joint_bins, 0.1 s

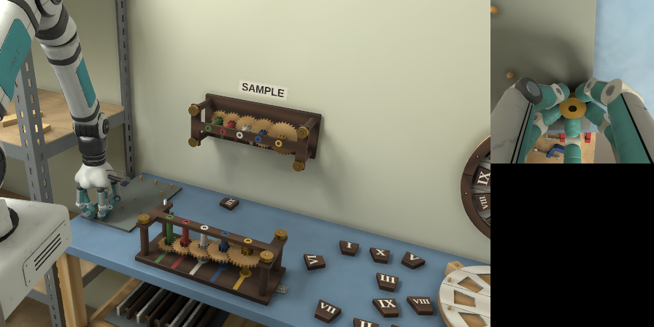R joints -5 46 106 0 27 -105, 563 46 26, 0 0 -100, -34 94 0, 24, tips 0 -19 147, 18 -5 147, 12 17 147, -12 16 147, -18 -6 146. Torso joints 778. Base. Camera -422 -462 688, 90 10 -43, 14 -99 6

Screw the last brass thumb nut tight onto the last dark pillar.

128 126 129 128 130 128 12 128 130 127 126 129 126 127 126 125 129 126 126 130 129 126 128 128 128 128
